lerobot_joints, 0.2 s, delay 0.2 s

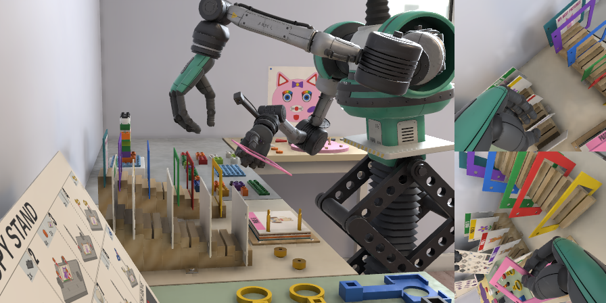R joints 16 25 -43 126 33 -49 134, 398 107 175, 13 99 6, 58 -3 -81, 0, tips 16 41 124, 22 54 125, 4 53 125, -13 50 122, -27 51 109. L joints 88 56 -65 91 80 -92 30, 533 271 260, -37 -3 -93, -93 7 37, 15, tips 15 -32 124, 21 -62 125, 4 -61 125, -12 -62 121, -28 -64 110. Torso joints 245. Base. Camera 664 1334 391, -17 -97 -17, -99 17 1
{"right_j1.pos": 16.2, "right_j2.pos": 25.5, "right_j3.pos": -43.3, "right_j4.pos": 126.5, "right_j5.pos": 32.5, "right_j6.pos": -49.3, "right_j7.pos": 133.7, "right_grip.pos": 0, "right_thumb_x.pos": 15.7, "right_thumb_y.pos": 40.8, "right_thumb_z.pos": 123.7, "right_index_x.pos": 21.6, "right_index_y.pos": 54.2, "right_index_z.pos": 125.3, "right_middle_x.pos": 3.7, "right_middle_y.pos": 52.8, "right_middle_z.pos": 124.6, "right_ring_x.pos": -12.7, "right_ring_y.pos": 50.4, "right_ring_z.pos": 122.2, "right_little_x.pos": -27.4, "right_little_y.pos": 50.9, "right_little_z.pos": 109.5, "left_j1.pos": 87.7, "left_j2.pos": 55.8, "left_j3.pos": -65.2, "left_j4.pos": 91.2, "left_j5.pos": 79.7, "left_j6.pos": -92.4, "left_j7.pos": 29.8, "left_grip.pos": 15, "left_thumb_x.pos": 15.1, "left_thumb_y.pos": -31.9, "left_thumb_z.pos": 124.1, "left_index_x.pos": 20.9, "left_index_y.pos": -61.8, "left_index_z.pos": 125.1, "left_middle_x.pos": 3.7, "left_middle_y.pos": -61.2, "left_middle_z.pos": 125.2, "left_ring_x.pos": -12.0, "left_ring_y.pos": -61.8, "left_ring_z.pos": 121.2, "left_little_x.pos": -27.7, "left_little_y.pos": -63.7, "left_little_z.pos": 109.6, "t1.pos": 244.9, "forward.pos": 0.0, "left.pos": 0.0, "turn_left.pos": 0.0}

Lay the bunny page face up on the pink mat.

{"right_j1.pos": 16.6, "right_j2.pos": 23.4, "right_j3.pos": -43.6, "right_j4.pos": 127.4, "right_j5.pos": 35.3, "right_j6.pos": -63.0, "right_j7.pos": 142.6, "right_grip.pos": 0, "right_thumb_x.pos": 17.0, "right_thumb_y.pos": 53.6, "right_thumb_z.pos": 118.5, "right_index_x.pos": 20.8, "right_index_y.pos": 46.1, "right_index_z.pos": 122.1, "right_middle_x.pos": 4.6, "right_middle_y.pos": 51.3, "right_middle_z.pos": 123.1, "right_ring_x.pos": -13.0, "right_ring_y.pos": 49.2, "right_ring_z.pos": 121.8, "right_little_x.pos": -27.3, "right_little_y.pos": 51.6, "right_little_z.pos": 109.4, "left_j1.pos": 84.6, "left_j2.pos": 57.6, "left_j3.pos": -64.9, "left_j4.pos": 84.8, "left_j5.pos": 69.9, "left_j6.pos": -74.1, "left_j7.pos": 23.2, "left_grip.pos": 16, "left_thumb_x.pos": 14.5, "left_thumb_y.pos": -32.0, "left_thumb_z.pos": 124.2, "left_index_x.pos": 20.8, "left_index_y.pos": -61.7, "left_index_z.pos": 125.1, "left_middle_x.pos": 3.7, "left_middle_y.pos": -61.3, "left_middle_z.pos": 125.2, "left_ring_x.pos": -12.0, "left_ring_y.pos": -61.2, "left_ring_z.pos": 121.2, "left_little_x.pos": -27.5, "left_little_y.pos": -64.0, "left_little_z.pos": 109.6, "t1.pos": 244.8, "forward.pos": 0.1, "left.pos": 0.0, "turn_left.pos": 0.0}
